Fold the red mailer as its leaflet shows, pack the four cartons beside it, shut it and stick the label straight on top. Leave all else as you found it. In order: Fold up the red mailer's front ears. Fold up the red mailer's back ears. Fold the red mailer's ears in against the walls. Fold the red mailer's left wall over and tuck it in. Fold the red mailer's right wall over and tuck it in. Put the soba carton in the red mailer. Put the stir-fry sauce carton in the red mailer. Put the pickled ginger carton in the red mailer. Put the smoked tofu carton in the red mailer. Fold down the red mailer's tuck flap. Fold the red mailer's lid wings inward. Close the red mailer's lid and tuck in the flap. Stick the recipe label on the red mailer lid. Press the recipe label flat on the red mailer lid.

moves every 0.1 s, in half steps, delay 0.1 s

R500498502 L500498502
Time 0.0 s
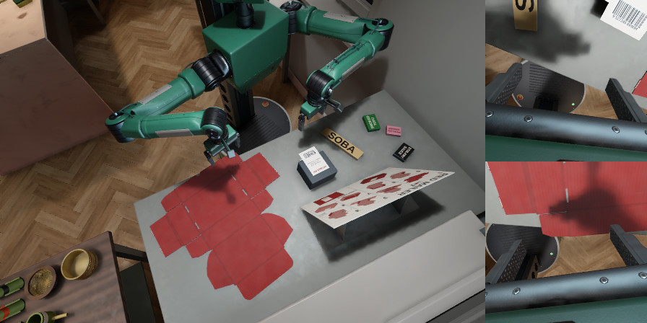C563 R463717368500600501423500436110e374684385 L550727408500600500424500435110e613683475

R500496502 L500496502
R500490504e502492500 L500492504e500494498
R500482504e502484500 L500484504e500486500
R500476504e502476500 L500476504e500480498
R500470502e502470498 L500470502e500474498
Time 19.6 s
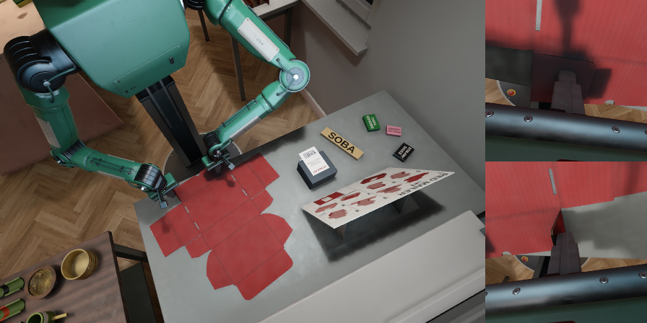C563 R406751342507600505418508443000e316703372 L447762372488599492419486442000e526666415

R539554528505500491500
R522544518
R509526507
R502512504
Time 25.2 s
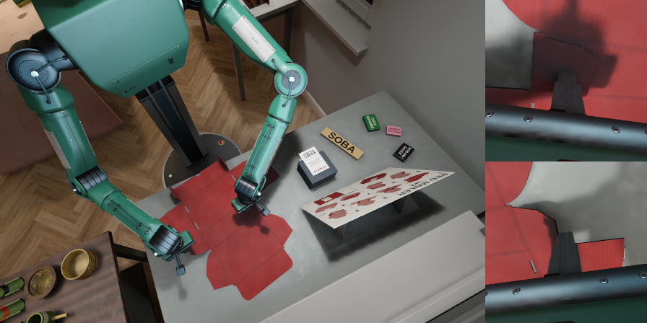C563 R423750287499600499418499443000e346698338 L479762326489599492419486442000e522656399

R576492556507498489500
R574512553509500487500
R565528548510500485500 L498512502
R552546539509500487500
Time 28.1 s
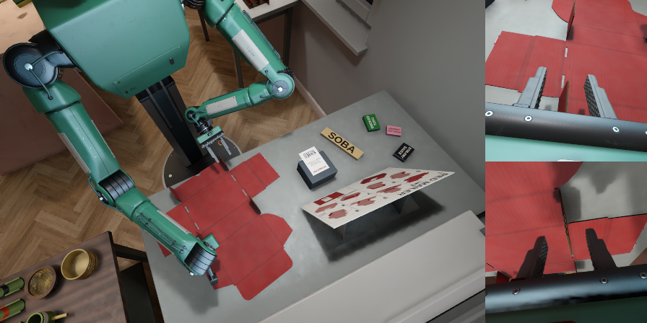C563 R438748291475590537418500442050e380688327 L456741378553539425418500442050e511688429

R498532504 L494556505485500488500e461542552
L498544500489500491500e472530541
R498498502 L498524500e486514522
R496498502500500500500
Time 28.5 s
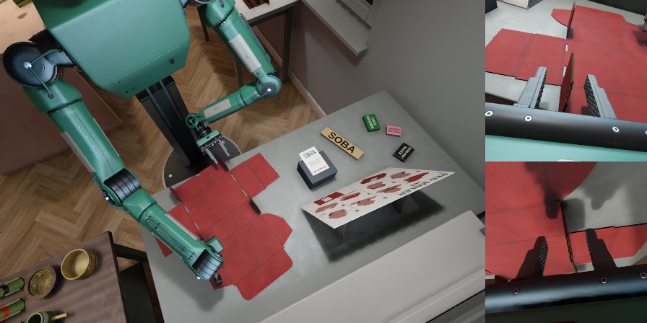C563 R438754291471587540418500442050e383687327 L455751379556526421418500442050e504695437

hold
hold
R500498502
hold
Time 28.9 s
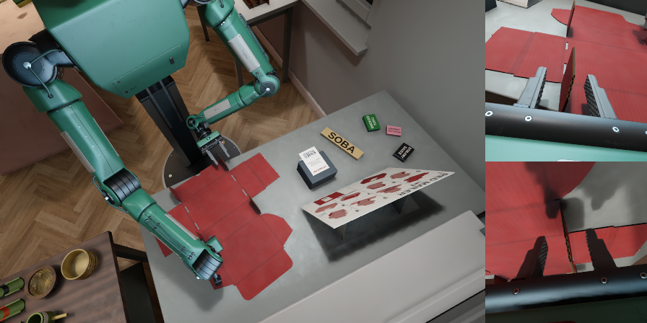C563 R438754291471587541418500442050e383686326 L455752379556526421418500442050e504695437

R498498502500500500460 L498498502500500500460
R498498502500500500460 L498498502500500500460
R500498502500500500460 L500500502500500500460
R500498502500500500475 L500500502
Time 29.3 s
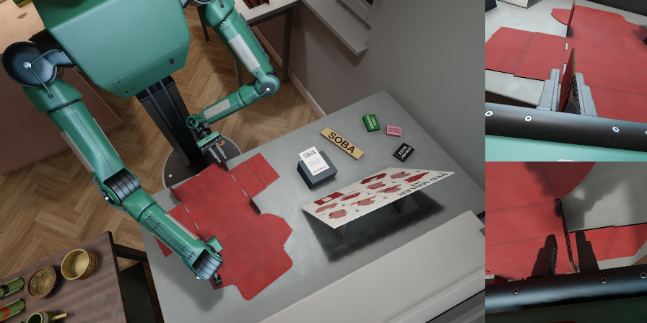C563 R438754292471587541418500442006e383686326 L455752379556526421418500442003e504695437

hold
hold
L500498498504500504500e507498509
L503496494515500510500e519494524
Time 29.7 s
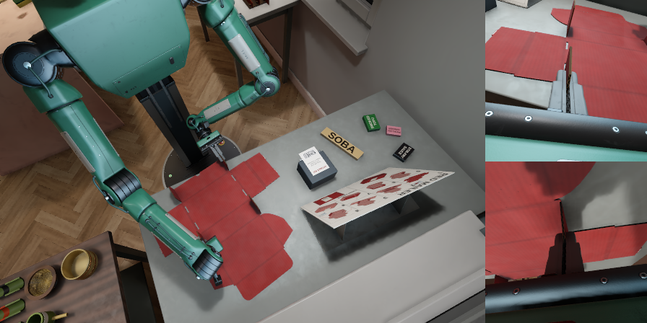C563 R438754292471587541418500442002e383686326 L455752379555528421418500442002e505695438

R496496502494500497500 L509492489526500519500
R495492507485500490500 L512492485535500525500
R491488511476500482500 L512492483541500528500
R488486515467500475500 L512494481541500528500
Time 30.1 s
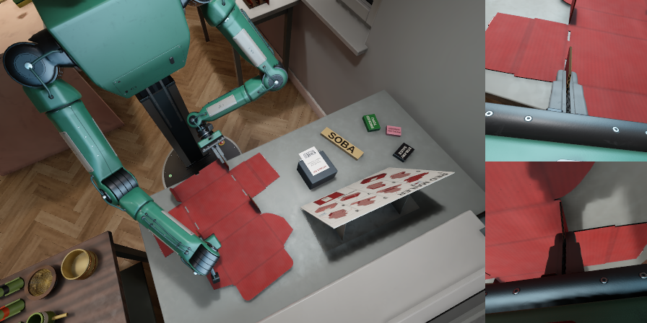C563 R437752293478592531418500443002e375692330 L457750375548555432418500443002e513690441

R486484518463498474500 L514498480541500530500e541466490
R484486520461500472500 L514500480541500530500e538464482
R484488520461500472500e408528540 L514504480541500528500e534466480
R484490520461498472500 L512506483541500528500e530468477
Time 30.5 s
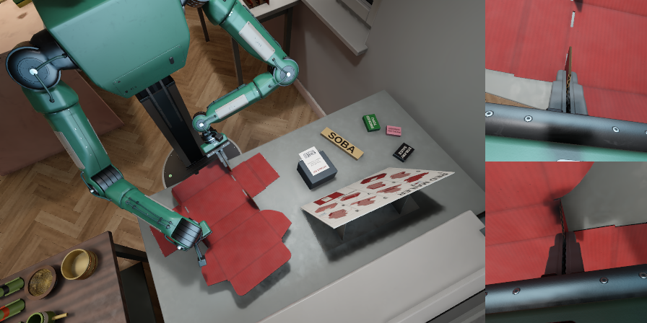C563 R434749297498600503418500443002e354700339 L460749371533582453418500443002e522682438

R484494522461498472500 L512508483541500530500e526468475
R484496522461500472500 L512510485541500530500e521470474
R482498522461500472500 L510514485541500528500e515474470
R482500522461500472500 L511516487541500528500e509478469
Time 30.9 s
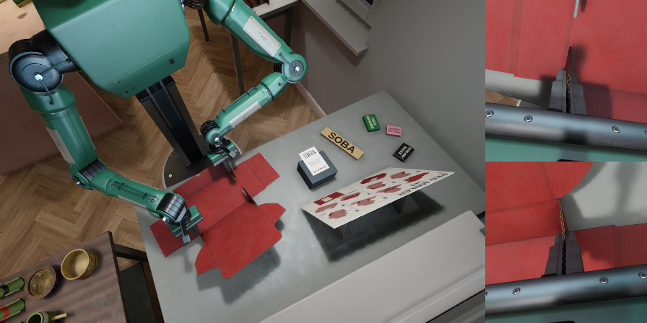C563 R431747302519595474418501442002e335703351 L464750366513598482418500442002e527676433

R482504520461500474500 L509518487541500528500e503484468
R484506520461500474500 L509520489541500528500e494490466
R484508518461502474500 L509518491537500526500e491496467
R484510518463502474500 L507516493530500521500
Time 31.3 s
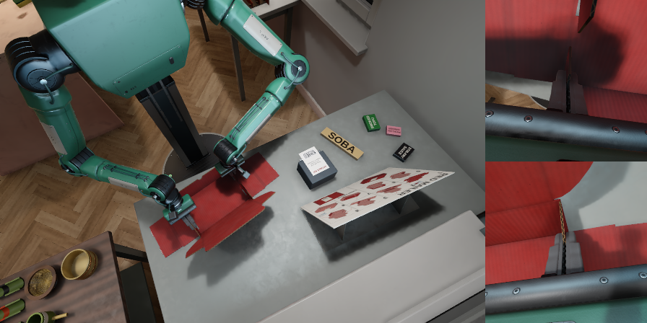C563 R427748307537577448418500442002e320703366 L466754363491599512419500442002e526673425

R486512516465500475500 L504512498520502514500
R487516513467500477500
R489518511472502481500 L500502504
R491520509480502486500
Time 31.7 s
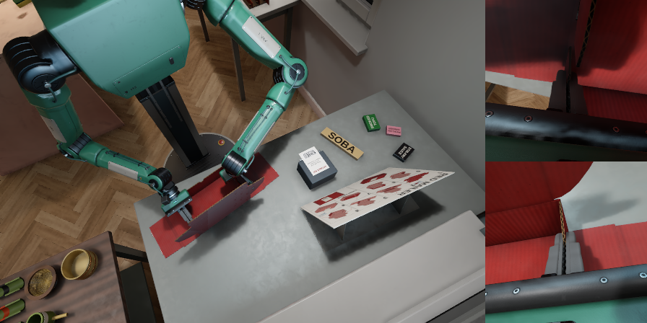C563 R425751310549554432419500442002e315703384 L466755362486597520418500442002e525673423

R494518505489502493500 L500502504502500502500
hold
hold
hold
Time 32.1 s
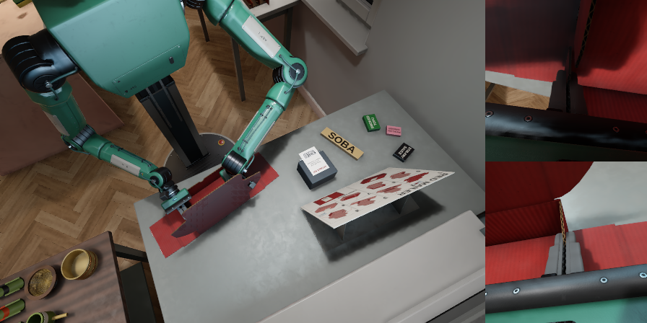C563 R425751311550550430419500442002e316703389 L466755362485597521419500442002e525673423

R498516500 L500500504500502502528
R498518500 L500492504
L500468502500502500500
L502444498496500496500
L502434496494500497500
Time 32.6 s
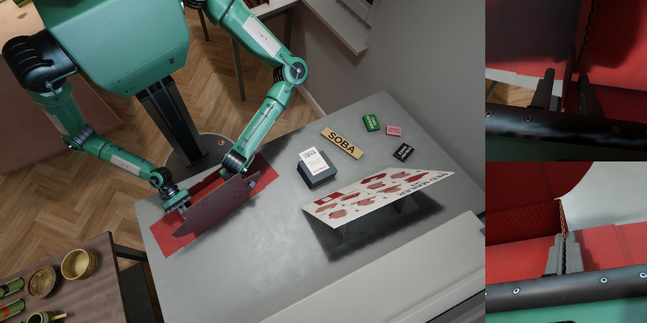C563 R425751311551550430419500442002e316703389 L466750362486597520418500442030e527671423

L506438499494500497470
L527466511495500494500
L551494523493500495500e532476537
L576508536491500495500
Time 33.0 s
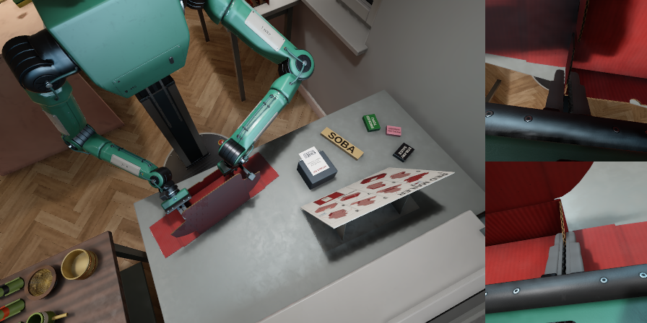C563 R425751311551550430419500442002e316703389 L471740364489598515418500442000e533666428

L591512545489498493500
L598514550489498491500
L597514548489500491500
L593518545489500491500e528466578
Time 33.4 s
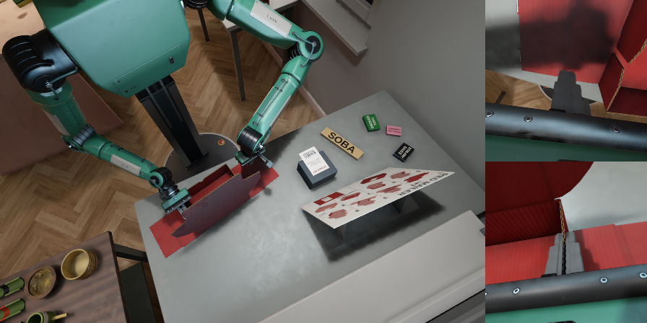C563 R425751311551550430419500442002e316703389 L491743374495600507419500442000e541660447

L583528540489498493500e519472566
L562546532493498495500
L538562522496500496500
L521568512
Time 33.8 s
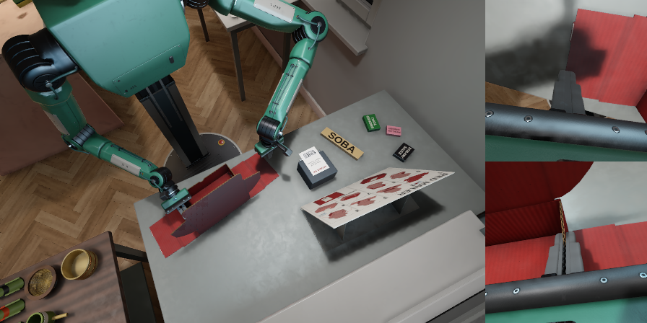C563 R425751311550550430419500442002e316703389 L507752382499600501419500441000e543658457

L509566505
L502548502
L500524500
L498508500
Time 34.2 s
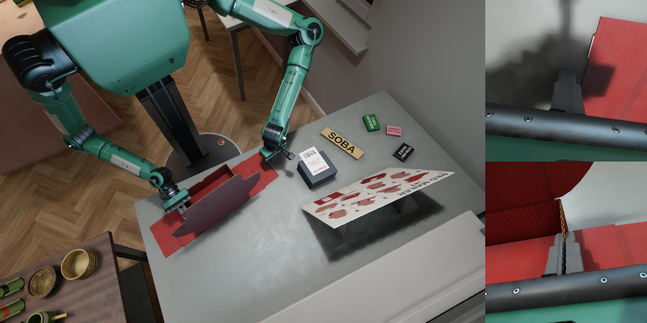C563 R425751311550550430419500442002e316703389 L509764383500600500419500441000e540662457

hold
hold
L491502495
L485500491
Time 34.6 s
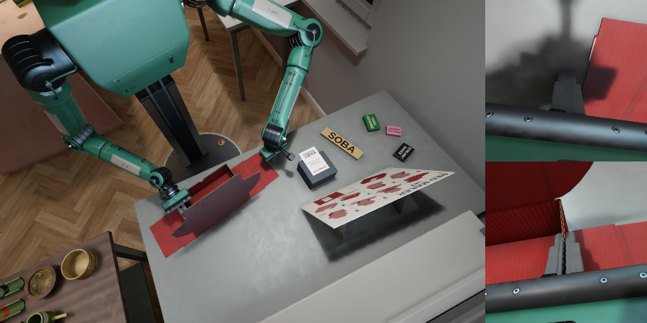C563 R425751311550550430419500442002e316703389 L509764383500600500419500441000e540662456

L478496486
L483494488
L489488493e503494492
L496482498
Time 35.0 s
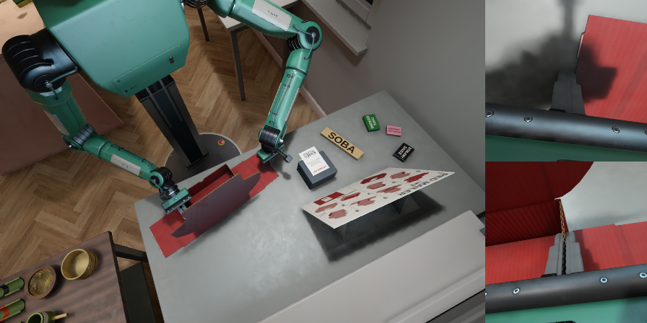C563 R425751311550550429419500442002e316703389 L506763381500600500419500441000e540663454

L494472497495500509500
L489464493488500517500
L483460488480500524500
L474462483477500531500
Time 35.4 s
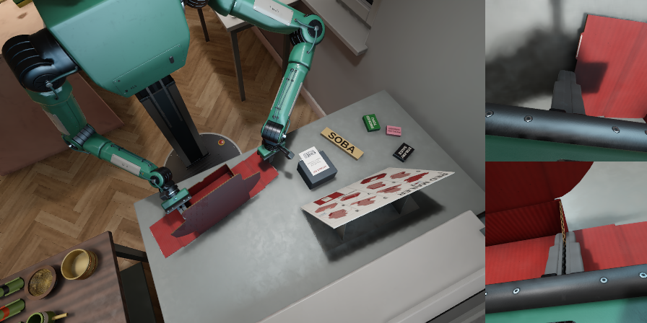C563 R425751311550550429419500442002e316703389 L505756380489599492420486442000e542659460

L463476476474500537500
L457494472470500541500
L448520465470502541500
L444542464474500537500
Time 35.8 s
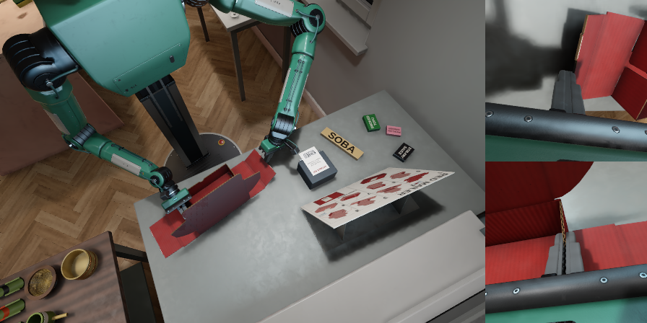C563 R425751311550550429418500442002e317703389 L498755375462589473428453448000e541660466

L463532470481498526500
L465526473486498520500
L456516468488500519500
R498518500 L450504463486500522500e481534490
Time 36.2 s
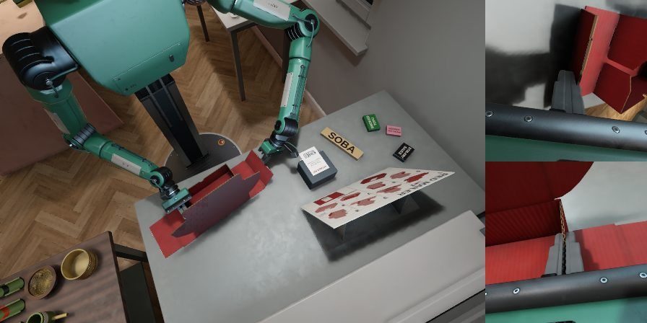C563 R425751311550550429418500443002e317703389 L495756373448577462438436455000e538664469

L450494463488500517500
L474474479491498511540
L491476491493500507540
R496518498 L498490498496500502540
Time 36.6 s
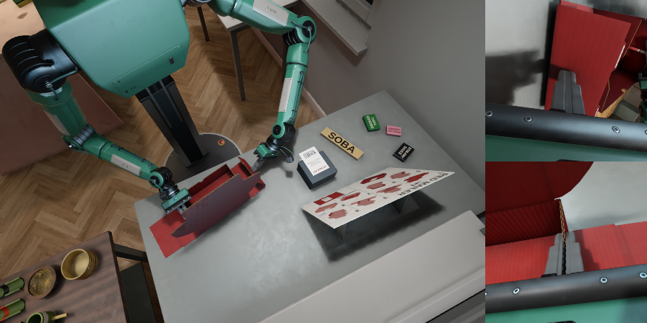C563 R425751311550550429418500442002e316703389 L487753367441568457445427460000e536667468

L500498498500500500540
L498498498500500500540
L498498498500498500540
L498500498500498500540
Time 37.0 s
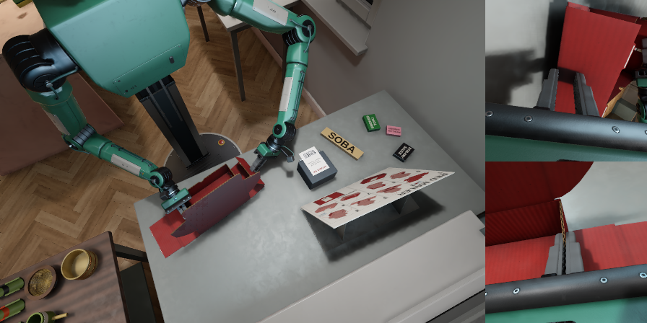C563 R425751311550550429418500442002e316703389 L488753367441568457445427460040e536667468

L498500498500500500522
hold
hold
L496498498
L478494486
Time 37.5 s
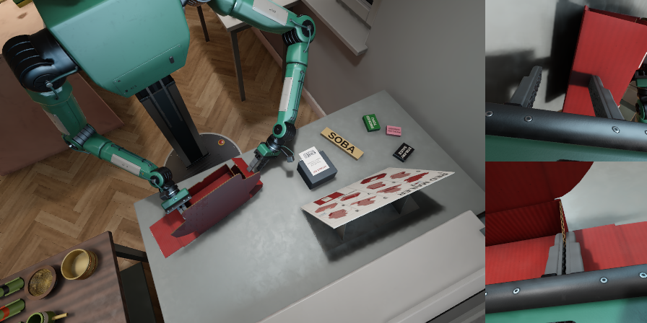C563 R425751311550550429418500442002e316703389 L488753367440568457445426460062e536668468

L463490474502500498496
L463484474504500496500
L468478479507500491500
L465474477512500485500
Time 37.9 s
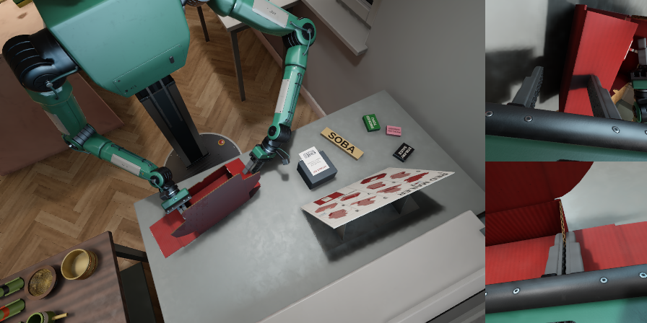C563 R425751311550550429418500442002e316703389 L482750363442570458444428459058e537667463

L459472472516500480500
L455476471516502478500
L459482472516502478500
L463488476514500478500
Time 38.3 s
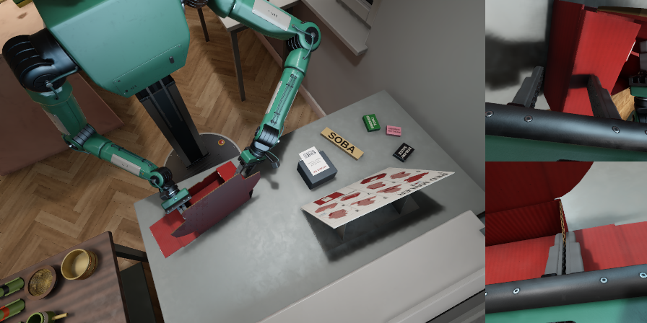C563 R425751311550550429418500442002e316703389 L473745357452581466434441452058e538665450

L470494479512498479500
L476502484511498475500
L483508490513498467500e481508438
L489512493516496456500
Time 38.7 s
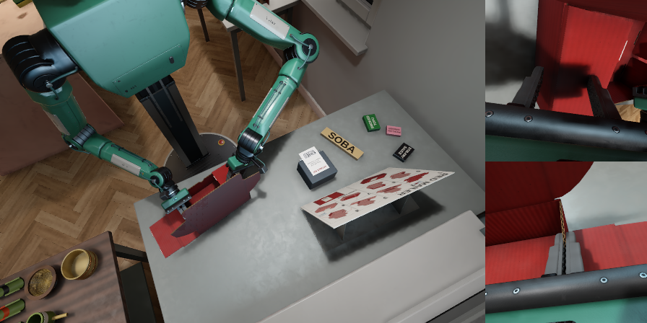C563 R425751311550550429418500442002e316703389 L468744353469591474426459447058e535668438

L495516494515496450500
L499518494507496455500
L503520494502496462500
L508522495497496468500
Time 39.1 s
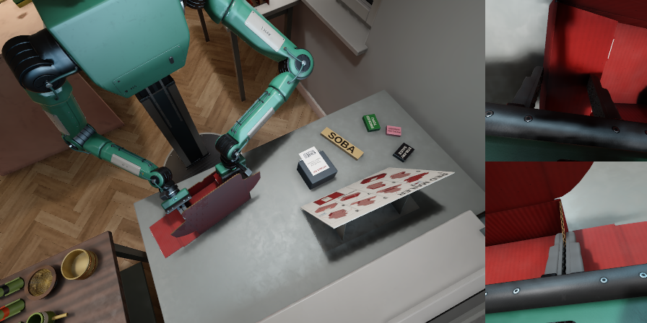C563 R425751311550550429418500442002e317703389 L467748351501598480419489442058e528671425

L507524493493498475500
L512526495490500479500
L516528494486500481489
L520526500486500485500e494508505
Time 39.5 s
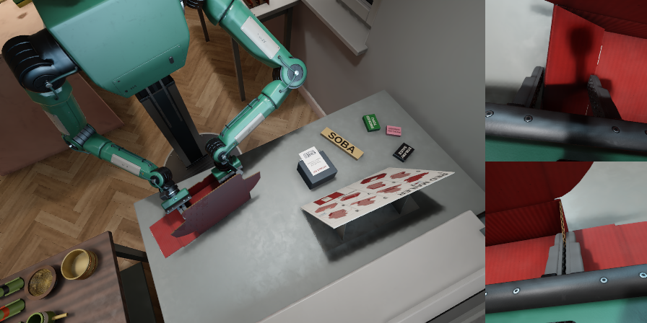C563 R425751311550550429418500442002e317703389 L469753350520595475419501441058e524675424

L518522502491500487475
L521520504495500488500
L518518502497500492463
L513516505
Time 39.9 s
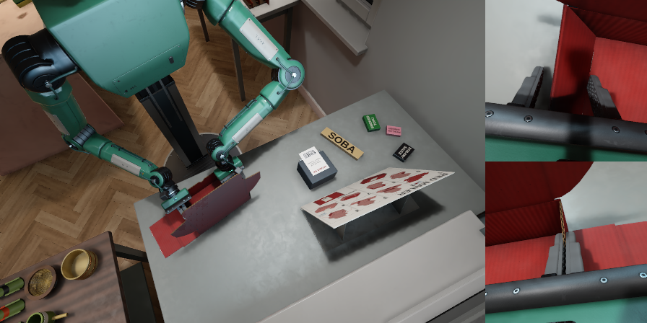C563 R425751311550550429418500442002e317703389 L473757351527591468419504442057e523676425

L513514507502498496466
L517516512
L517522510503498494490
L515526510505498493490
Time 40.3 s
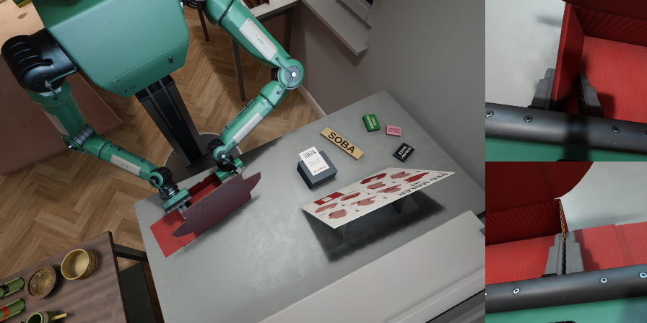C563 R425751311551550430419500442002e317703389 L473758350526591466419501442027e523676426

L515528510505498493490
L513528509505498493490
L513526509505498493490
L511526507505498493490
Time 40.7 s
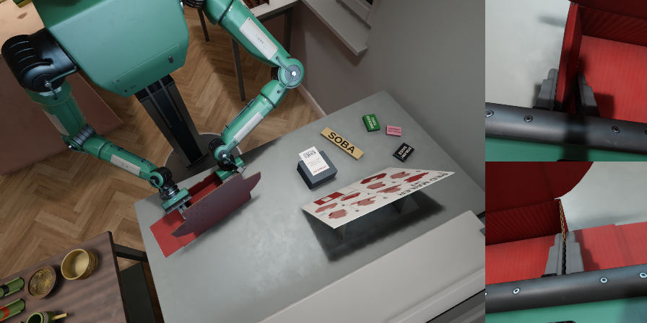C563 R425751311551550430419500442002e317703388 L473759351526590466419501442021e524676427

L511524507505498493490
L509524505507500493491
L509522505507500493491
hold
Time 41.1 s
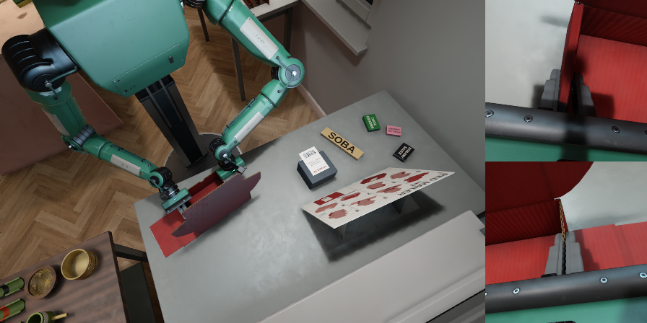C563 R425751311551550430419500442002e316703388 L474759351526590466419501442015e524676427

hold
hold
hold
L504536504505498493508
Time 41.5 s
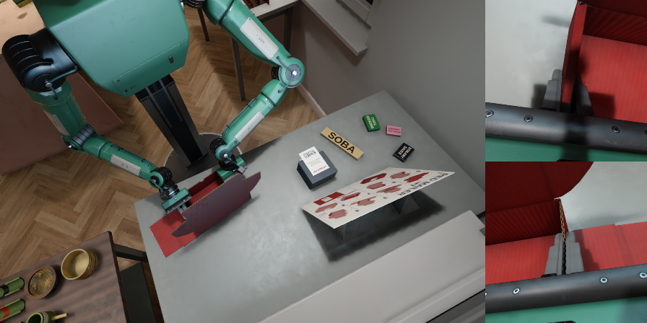C563 R425751311550550430419500442002e316703388 L474760351526590466419502442011e524676427

L504550504
L506550503e483514490
L506546503
hold
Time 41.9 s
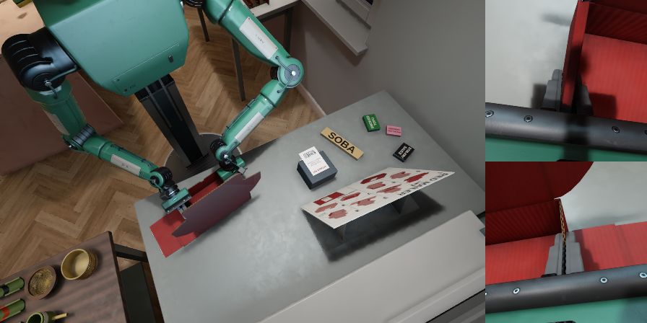C563 R425751311550550430419500442002e317703388 L474761352526591468419503442012e523676426

hold
hold
hold
hold
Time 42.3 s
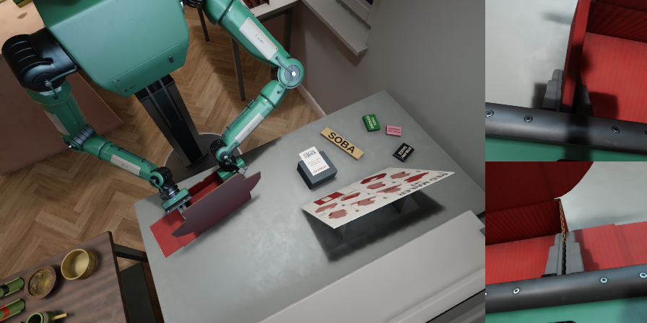C563 R425751311550550430419500442002e317703388 L474761352526591469419503442012e523676426

L508524501497500494490
L512508503
L512504503499500492495
hold
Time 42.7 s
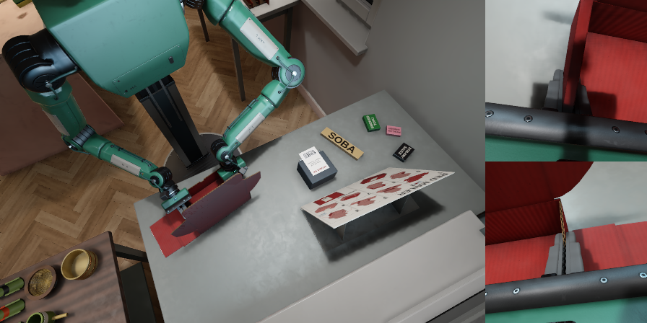C563 R425751311550550430419500442002e316703389 L474761352525592468419502441009e524677427

hold
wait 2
L511504505
hold
hold
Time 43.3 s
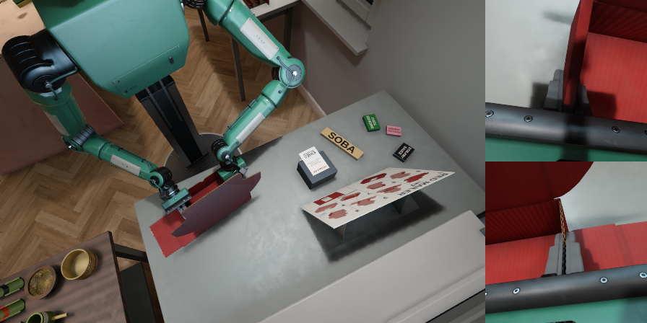C563 R425751311551550430419500441002e316703388 L474761352525592468419501442009e524676427

hold
L508524501501500490508
L506540501
L506544501
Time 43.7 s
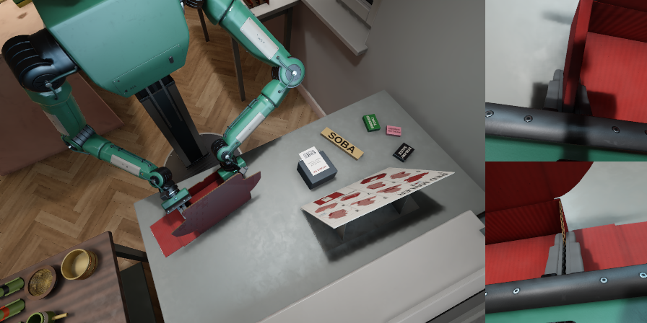C563 R425751311551550430419500441002e317703388 L474761352525592469419502442010e524676427

L506544501499498492508
hold
hold
hold
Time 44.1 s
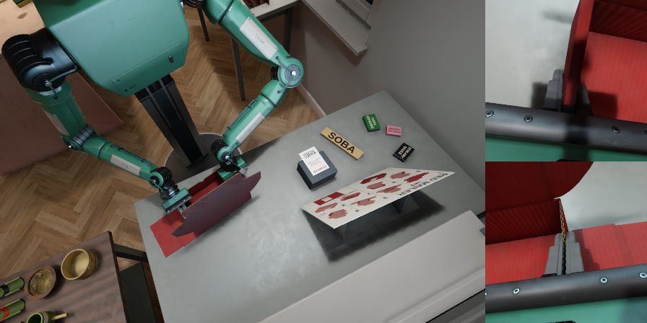C563 R425751311551550430419500441002e316703388 L474762352525592469419502442010e523677427

hold
hold
hold
hold
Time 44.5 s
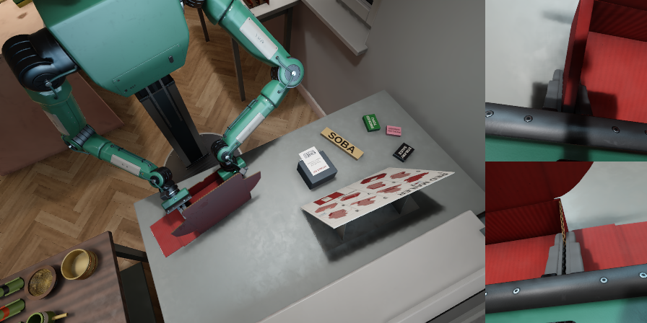C563 R425751311551550430419500441002e316703388 L474762352525592469419502442010e523677427

hold
L506540499
hold
hold
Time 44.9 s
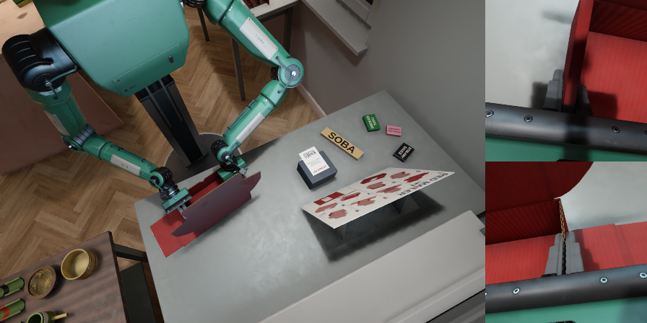C563 R425751311551550430419500442002e317703388 L474762352525592469419502442010e523677427

hold
R496508496498502498533 L506528499e487508491
R496496496500502500500 L506518499
R496472496504502504500 L506516499
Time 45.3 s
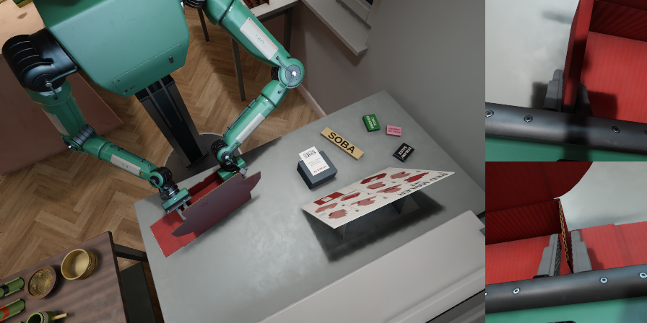C563 R424751311550551430419500442035e316703388 L474762352525592469419502442010e524676427

R496446496511500507500e475488450
R486434497522498514500e467482419
R473436493530498521500e470478407
R457456488537498526500e476474404
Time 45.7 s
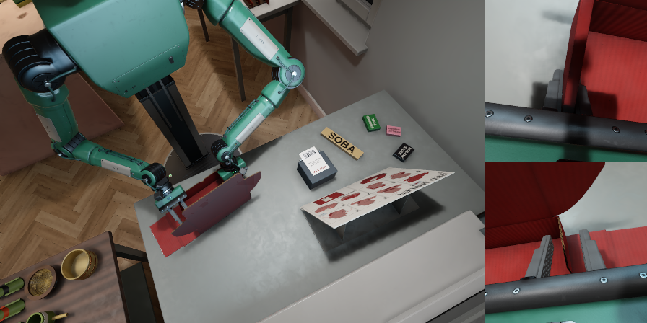C563 R421738310544566439419500442035e310700373 L474762352525592469419502442010e524676427

R442480482541498530500
R425502472546498533500
R414522463546500533465
R409532455546500533500
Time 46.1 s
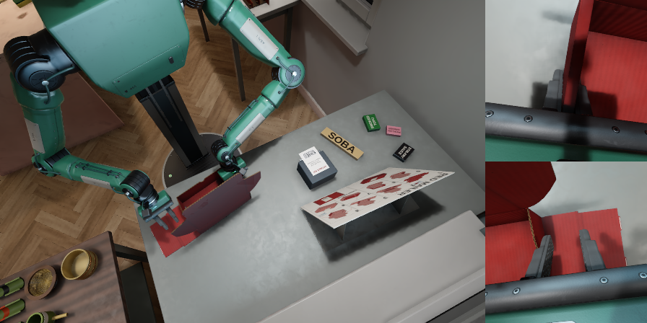C563 R406737304526589464419500441035e304692354 L474762352525592469419502442010e524676427

R406536451544500534500
R415542455539500530500
R424548462537500524500
R443558470526500517500
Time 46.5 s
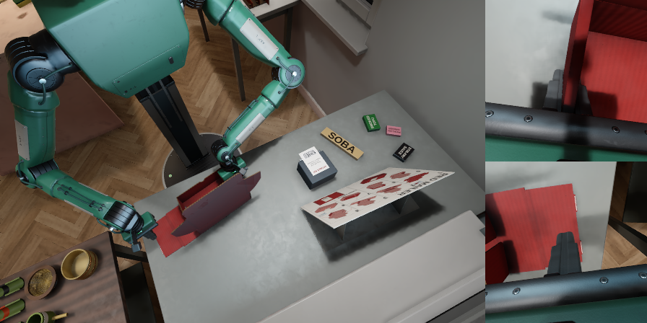C563 R387746294505600494419501441000e303686342 L474762352525592469419502442010e524676427

R464568482513500511500
R481572490505500506500
R489568495
R496548498
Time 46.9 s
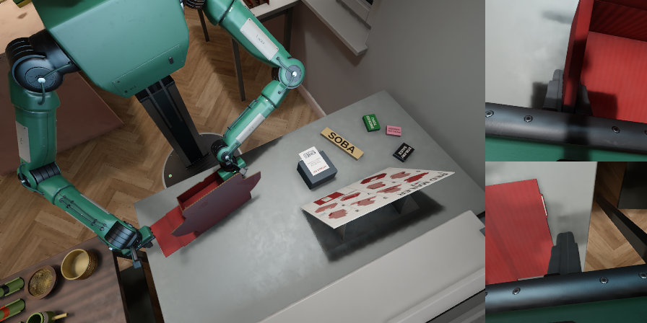C563 R381762291501600500419500441000e306688342 L474762352525592469419502442010e524676427

R500526500
hold
hold
R509504507
